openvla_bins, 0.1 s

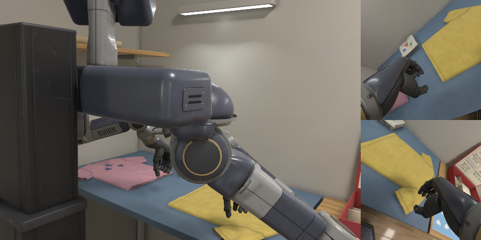R 153 261 889, -4 99 15, 61 -10 78, 34, tips 15 22 124, 21 71 125, 4 72 125, -12 72 122, -28 74 110. L -65 187 1118, -4 99 15, -61 10 -79, 34, tips 15 -22 124, 21 -71 125, 4 -71 125, -12 -72 122, -27 -74 109. Base. Camera 484, 4 -99 -16

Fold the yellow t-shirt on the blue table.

128 130 128 128 128 128 92 128 128 128 128 128 128 128 128 128 128 128 128 128 128 128 136 135 126 128 128 128 92 128 128 128 128 128 128 128 128 128 128 128 128 128 128 128 128 128 128
